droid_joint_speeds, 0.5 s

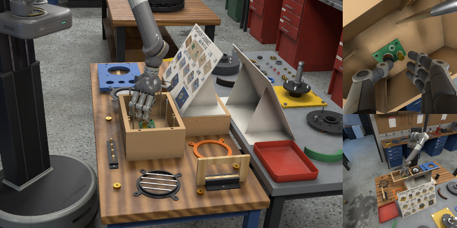R joints -38 73 -45 85 31 53 48, 657 19 882, -2 -24 -97, 19 -95 23, 34, tips 0 -29 175, 30 29 178, 0 29 178, -30 29 178. Torso joints 917. Base. Camera 1523 -1221 1694, -45 76 -47, 85 53 5

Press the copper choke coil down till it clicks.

[0.02, 0.06, 0.02, -0.05, 0.02, -0.01, 0.02, 0.74, 0.000, -0.007, 0.001, 0.000, 0.000, 0.000, 0.000, 0.000, 0.000, 0.000, 0.000, 0.000, -0.001, 0.000, 0.000, 0.002]
